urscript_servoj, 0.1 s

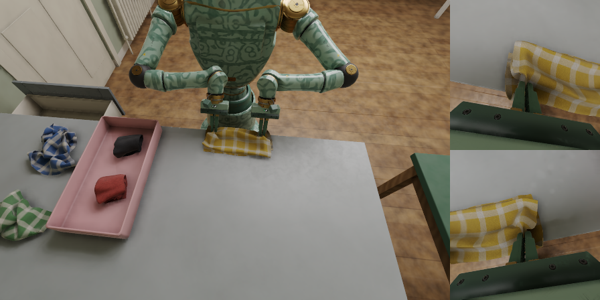R joints 81 21 -91 119 77 -119 136, 473 -37 27, 51 -1 -86, 0 -100 1, 4. L joints 75 47 -85 132 69 -106 118, 473 168 26, 51 0 -86, 0 -100 0, 4. Torso joints 231. Base. Camera 1010 76 764, -51 -6 -86, -11 99 -1
servoj([1.4135, 0.3632, -1.5894, 2.0795, 1.3517, -2.0730, 2.3698]) # right
rq_move(246) # right
servoj([1.3119, 0.8231, -1.4830, 2.3001, 1.2003, -1.8546, 2.0561]) # left
rq_move(246) # left
set_torso([0.231])
set_base([0.000, 0.000, 0.0000])

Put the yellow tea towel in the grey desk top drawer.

servoj([1.4269, 0.3634, -1.5432, 2.0121, 1.4762, -2.0249, 2.2799]) # right
rq_move(243) # right
servoj([1.3527, 0.8051, -1.4603, 2.2278, 1.3720, -1.8408, 1.9936]) # left
rq_move(251) # left
